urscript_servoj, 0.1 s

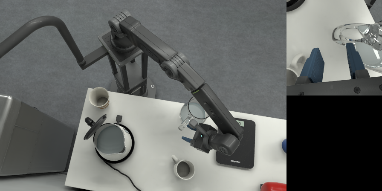R joints -6 67 40 -14 110 -25, 519 -35 154, -57 -28 -77, -49 87 5, 42. Camera 511 -259 1140, -22 16 -96, 58 81 0
servoj([-0.1022, 1.1632, 0.7058, -0.2367, 1.9248, -0.4336])
rq_move(142)

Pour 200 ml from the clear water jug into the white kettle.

servoj([-0.1063, 1.1871, 0.6816, -0.2544, 1.9643, -0.4220])
